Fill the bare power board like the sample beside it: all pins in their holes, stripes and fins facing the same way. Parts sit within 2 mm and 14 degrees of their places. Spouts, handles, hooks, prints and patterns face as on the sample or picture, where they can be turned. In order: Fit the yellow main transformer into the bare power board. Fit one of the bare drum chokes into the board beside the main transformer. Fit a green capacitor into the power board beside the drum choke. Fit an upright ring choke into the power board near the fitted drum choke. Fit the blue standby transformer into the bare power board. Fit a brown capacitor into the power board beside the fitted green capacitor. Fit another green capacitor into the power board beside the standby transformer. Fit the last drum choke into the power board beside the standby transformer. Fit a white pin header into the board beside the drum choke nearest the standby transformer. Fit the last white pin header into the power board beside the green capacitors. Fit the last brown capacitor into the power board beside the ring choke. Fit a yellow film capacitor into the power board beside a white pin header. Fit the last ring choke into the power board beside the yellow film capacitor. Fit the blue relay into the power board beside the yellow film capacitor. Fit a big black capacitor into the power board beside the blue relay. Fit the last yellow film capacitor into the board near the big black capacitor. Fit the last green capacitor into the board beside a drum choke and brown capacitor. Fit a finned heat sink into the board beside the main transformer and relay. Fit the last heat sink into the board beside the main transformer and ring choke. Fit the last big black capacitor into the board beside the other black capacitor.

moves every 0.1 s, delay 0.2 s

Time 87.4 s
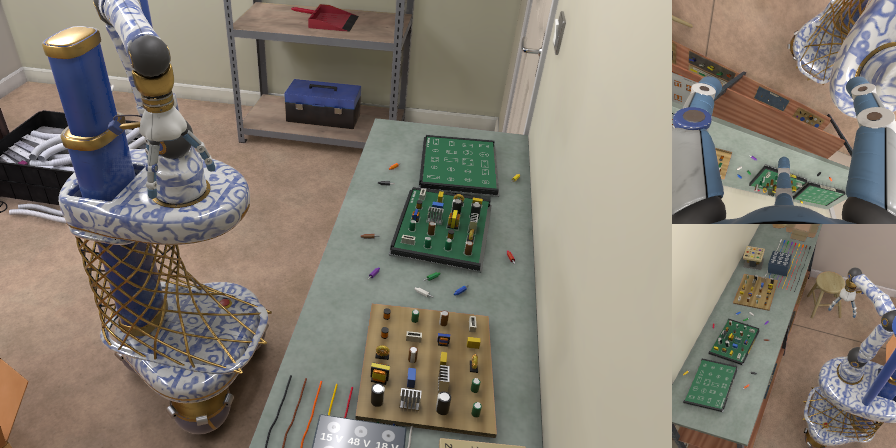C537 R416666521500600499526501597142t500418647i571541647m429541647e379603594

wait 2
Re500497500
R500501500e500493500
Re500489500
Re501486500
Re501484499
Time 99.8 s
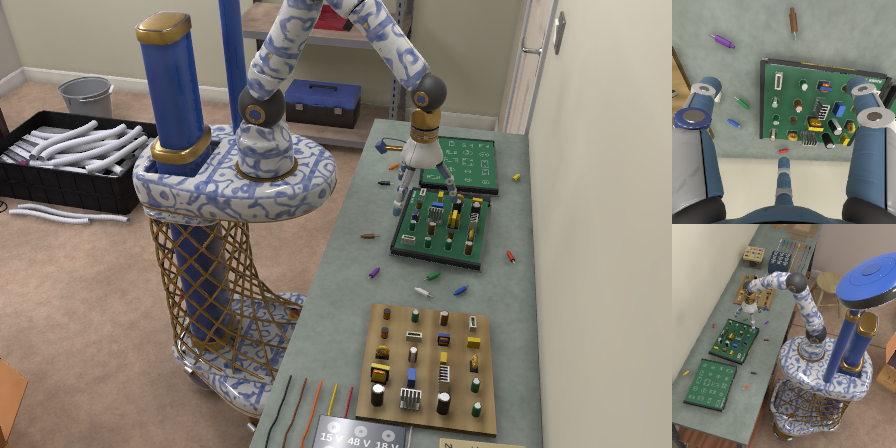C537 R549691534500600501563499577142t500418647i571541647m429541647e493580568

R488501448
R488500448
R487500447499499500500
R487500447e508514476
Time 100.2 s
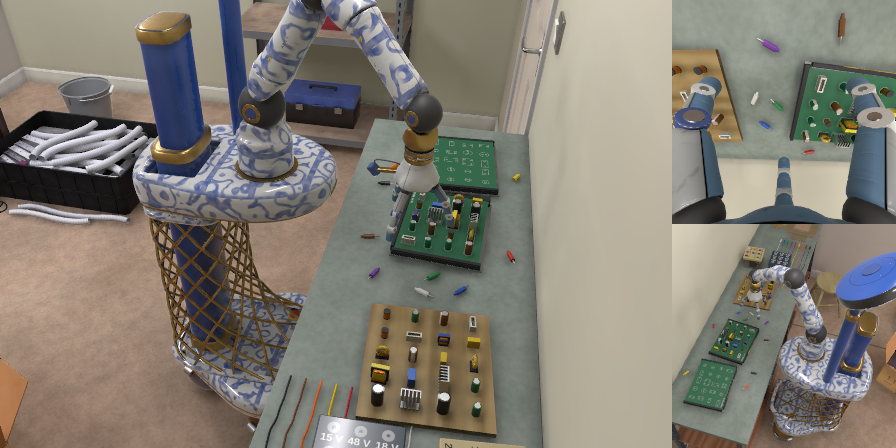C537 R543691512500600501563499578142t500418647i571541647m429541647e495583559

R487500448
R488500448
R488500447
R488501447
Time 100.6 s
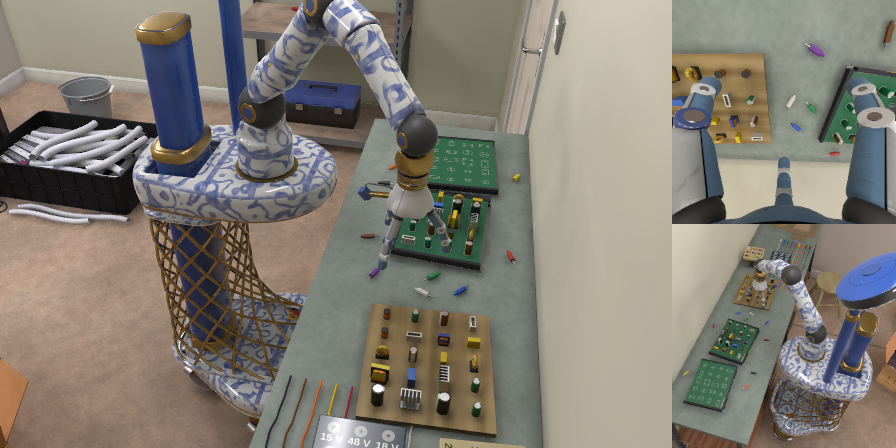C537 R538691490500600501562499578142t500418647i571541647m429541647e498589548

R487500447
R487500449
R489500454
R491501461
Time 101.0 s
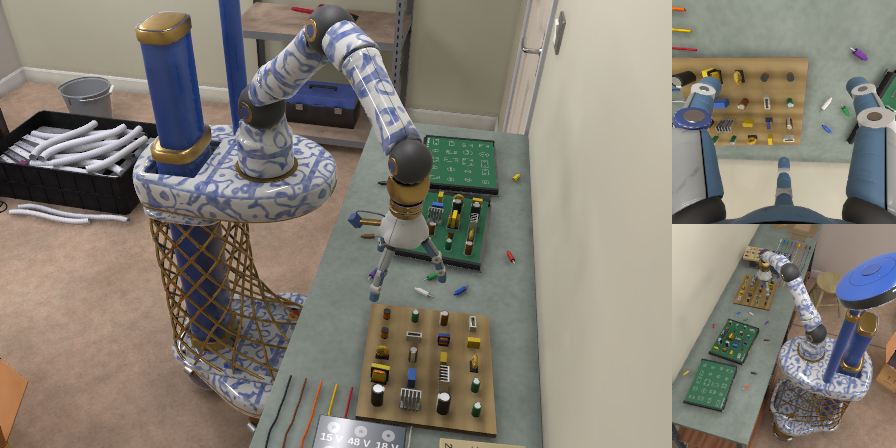C537 R533691467500600501562499578142t500418647i571541647m429541647e499598534

R493500471
R495500479
R497500487
R499500492
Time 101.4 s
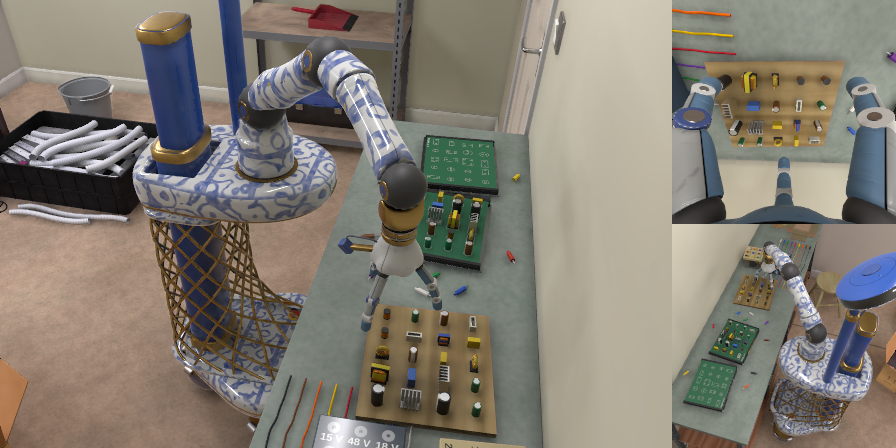C537 R528692451500600501562499578142t500418647i571541647m429541647e498608523

R500499496
R500500499
hold
hold
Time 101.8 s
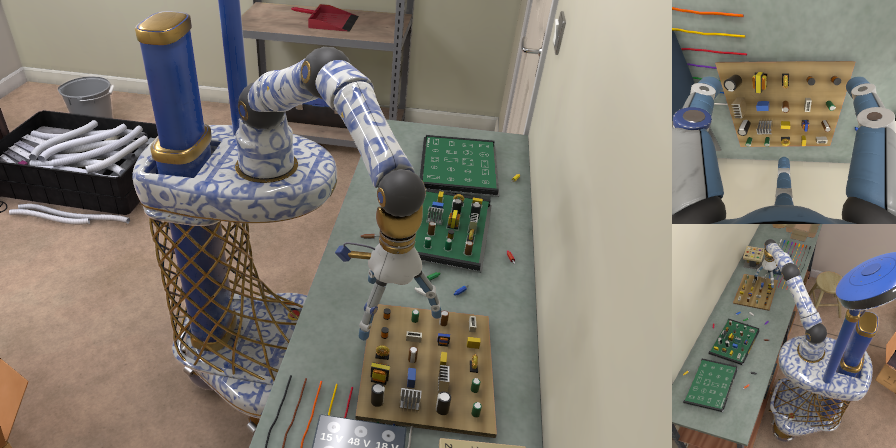C537 R528691447500600500562500578142t500418647i571541647m429541647e497611520

hold
R498508494t500505500i495497500m505497500
R496518488500502500500t500511500i491495500m509495500
R496525484500503500500t500511500i490494500m510494500
R495528483500503500500t500509500i491495500m509495500
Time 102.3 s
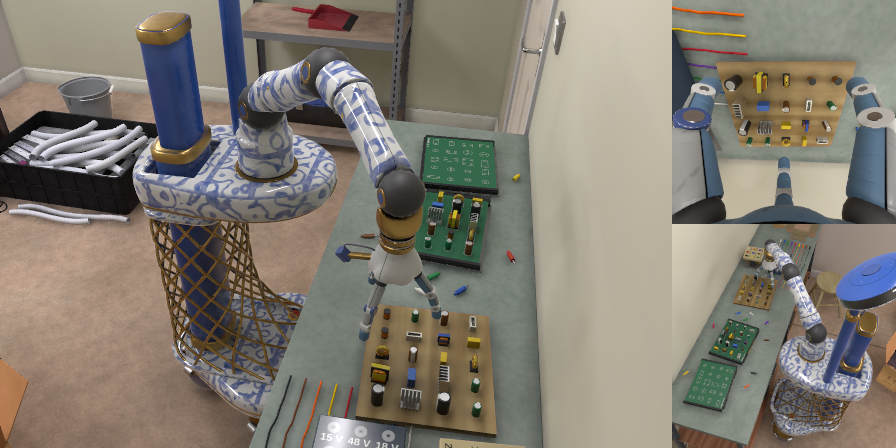C537 R527693446500600500562500578142t500420647i569540647m431540647e497612519

R495529482500503500500t500507500i491495500m509495500
R495528482499503500500t500505500i491495500m509495500
R496523486499503500500t500505500i491495500m509495500
R497518490499503500500t500506500i491495500m509495500
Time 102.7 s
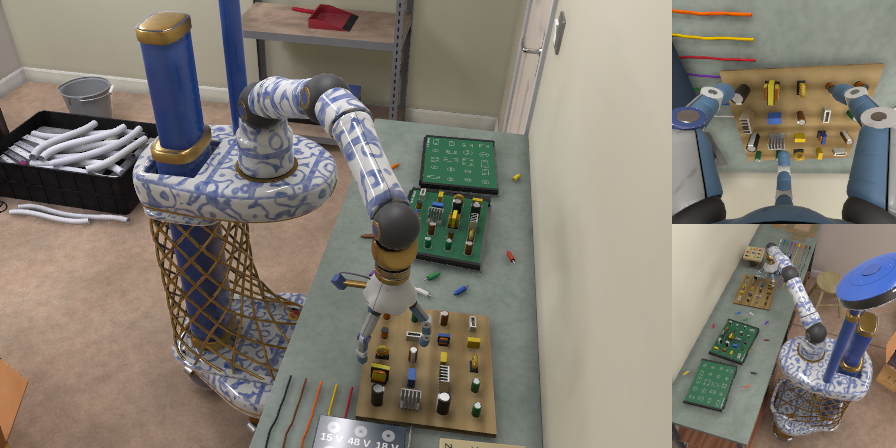C537 R525704439500600501566499575116t500433647i557533647m443533647e497623512

R499512495500503500500t500508500i491495500m509495500
R500508498500503500500t500508500i490494500m510494500
Rt500508500i490494500m510494500
R500501500t500508500i490494500m510494500
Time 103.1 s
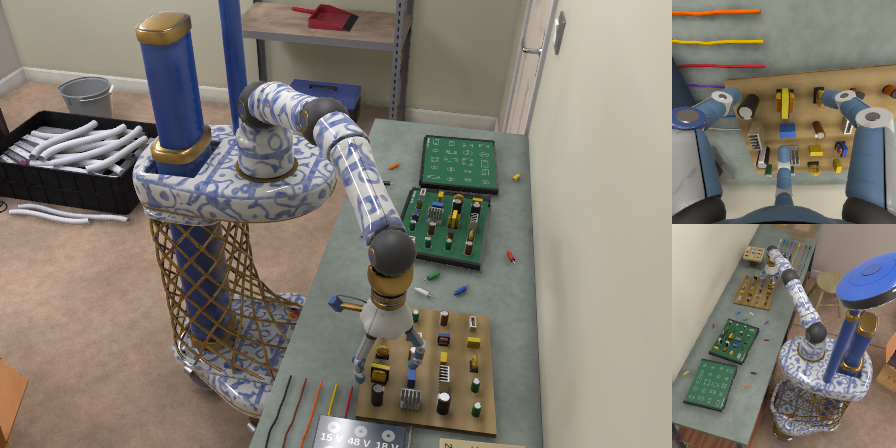C537 R524712434500600500569500572094t500441647i546526647m454527647e496631508

Rt500508500i489494500m511494500
Rt500509500i489494500m511494500
Rt500512499i494496499m506496499
Rt500512499i495497499m505497499
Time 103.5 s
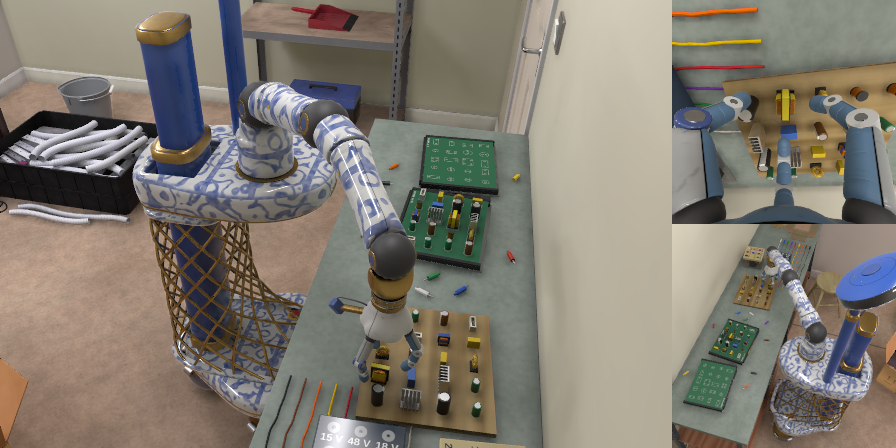C537 R524713434500600500570500571068t500451647i534519647m466519647e496632508

Rt500512500i496498500m504498500
Rt500501500i497498500m503498500
Rt500508497i487492495m513492495
R499501500t500504500i499500500m501500500
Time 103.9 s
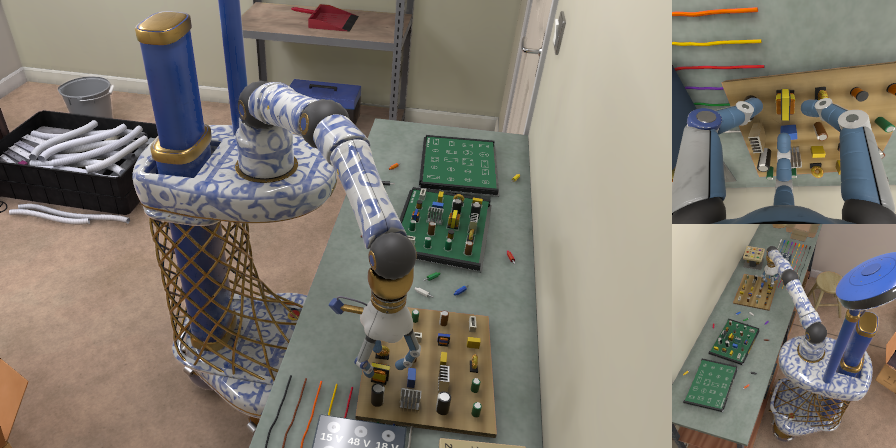C537 R524713434500600500570500571047t500466646i526515646m474515646e497632508

R499504501499501500500t500503501
R499507502t500501501
R500510502
R500511500t500501500m499500500
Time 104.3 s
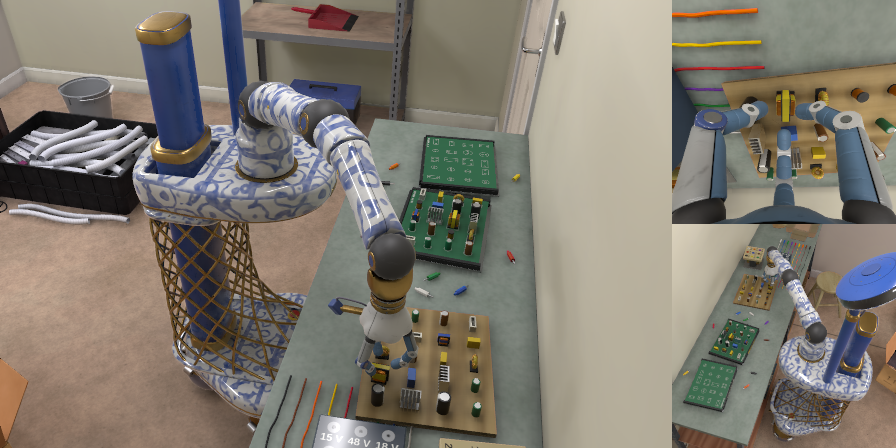C537 R524714434500600500571500571037t500471646i522513646m478513646e497631508

R500511500i501500500
R499509500
R500507500
R500505500
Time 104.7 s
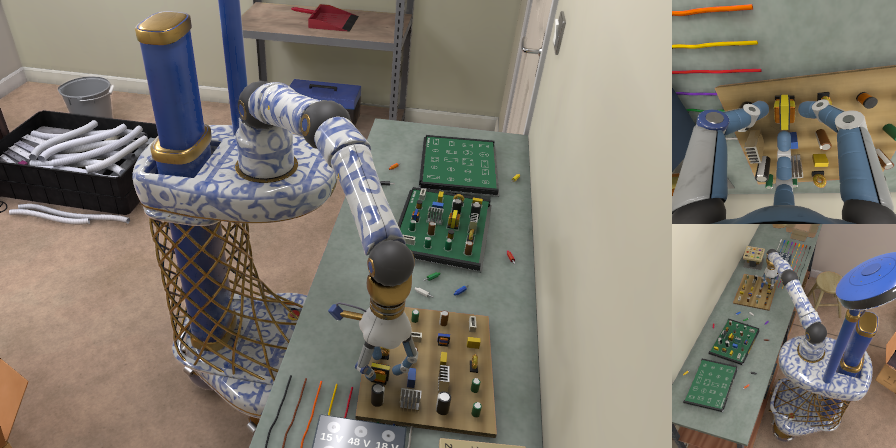C537 R524718435500600499571501571040t500472646i524514647m476514646e497633508

hold
hold
hold
Rt500505500i496498500m504498500
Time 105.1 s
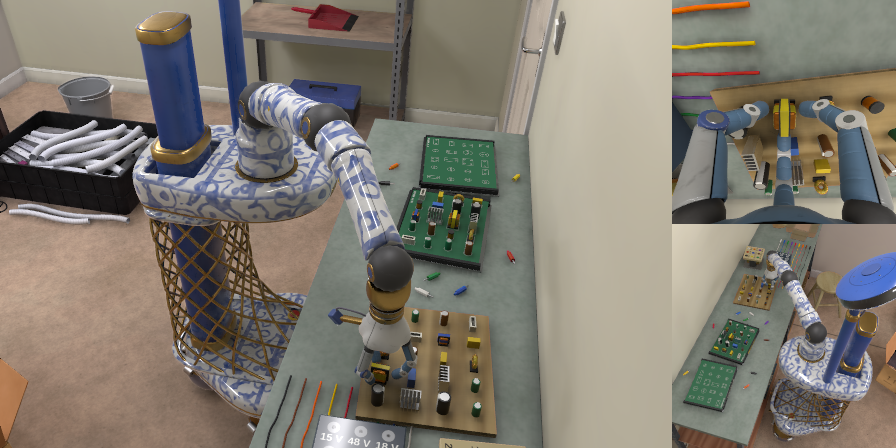C537 R524720435500600499571501571040t500472646i524514647m476514646e497634508

hold
Rt500505500i496498500m504498500
Rt500505500i496497500m504498500
Rt500505500i496497500m504498500
Rt500501500i499499500m500499500
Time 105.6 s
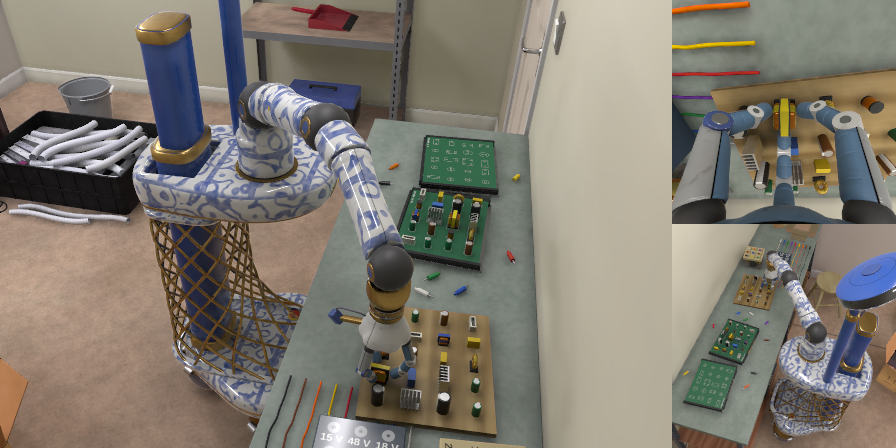C537 R524720435500600499571501571032t500477646i521512647m480512646e497634508

Rt500503498i495497497m505497497
Rt500507496i490494495m510494495
Rt500510495i487492493m512493494
Ri488493494
hold
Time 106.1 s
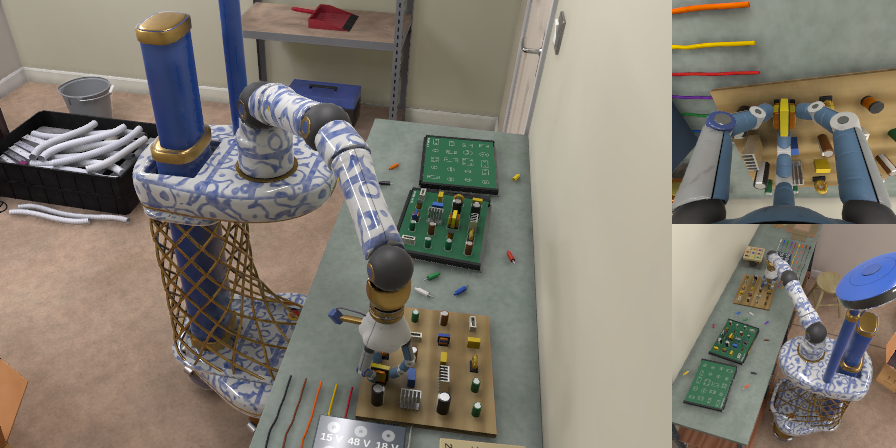C537 R524720435500600499571501571028t500478647i520511647m481511646e497634508

Rt500509497
hold
Ri489492495
hold
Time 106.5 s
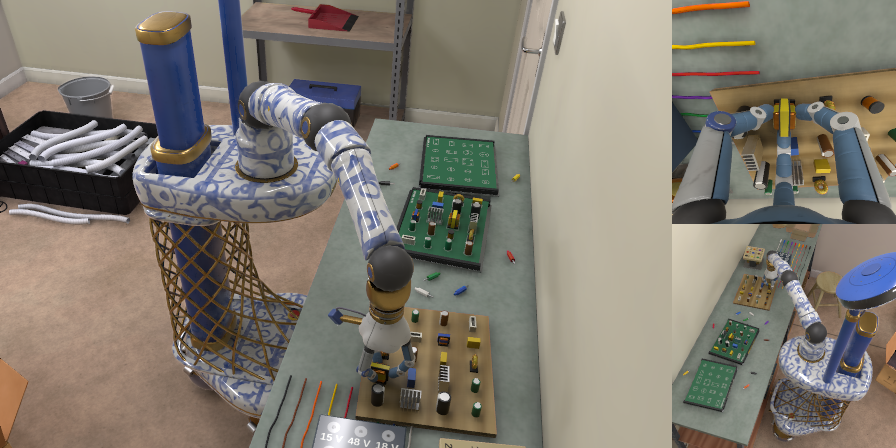C537 R524721435500600499571501571026t500479646i519511646m482510646e497634508

R500498500
R500496500
R500492500
R500489500
